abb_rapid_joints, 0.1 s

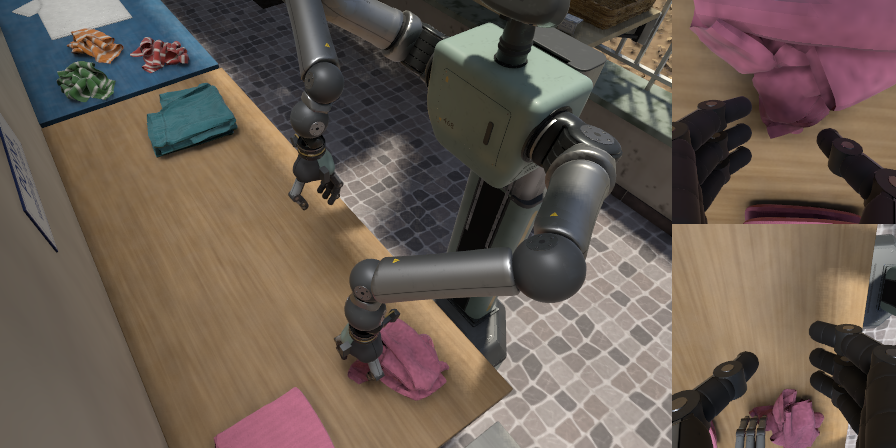R joints 126 27 -115 113 -70 27 -7, 475 -116 1082, 0 1 -100, -100 -1 0, 40, tips 0 -30 145, 23 28 146, 0 28 146, -23 28 147. L joints 105 31 -126 92 -61 12 61, 566 214 900, 0 0 -100, -1 100 0, 52, tips 0 36 145, 23 -34 146, 0 -34 147, -23 -34 147. Torso joints 760. Base. Camera 842 546 1898, -34 -54 -77, -84 55 -1
T_ROB_R: MoveAbsJ [126.4,27.2,-115.0,113.2,-70.4,26.7,-7.2], vmax, fine, tool0;
T_ROB_R: g_MoveTo 40.2;
T_ROB_R: Set_thumb [0.0,-29.8,145.1];
T_ROB_R: Set_index [23.0,28.1,146.5];
T_ROB_R: Set_middle [0.0,28.1,146.5];
T_ROB_R: Set_ring [-23.0,28.3,146.6];
T_ROB_L: MoveAbsJ [104.8,30.6,-125.9,91.9,-61.5,11.8,60.7], vmax, fine, tool0;
T_ROB_L: g_MoveTo 51.8;
T_ROB_L: Set_thumb [0.0,35.8,144.7];
T_ROB_L: Set_index [23.0,-33.5,146.5];
T_ROB_L: Set_middle [0.0,-33.7,146.5];
T_ROB_L: Set_ring [-23.0,-33.8,146.5];
Set_torso [759.6];
Set_base [0.0,0.0,0.0];

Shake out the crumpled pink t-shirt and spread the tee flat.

T_ROB_R: g_MoveTo 40.1;
T_ROB_R: Set_thumb [0.0,-30.4,145.1];
T_ROB_R: Set_index [23.0,27.5,146.6];
T_ROB_R: Set_middle [0.0,28.0,146.5];
T_ROB_R: Set_ring [-23.0,28.3,146.8];
T_ROB_L: MoveAbsJ [103.0,30.6,-126.2,91.3,-60.3,10.4,60.4], vmax, fine, tool0;
T_ROB_L: g_MoveTo 51.7;
T_ROB_L: Set_thumb [0.0,35.2,144.7];
T_ROB_L: Set_index [23.0,-33.7,146.5];
T_ROB_L: Set_ring [-23.0,-34.0,146.4];
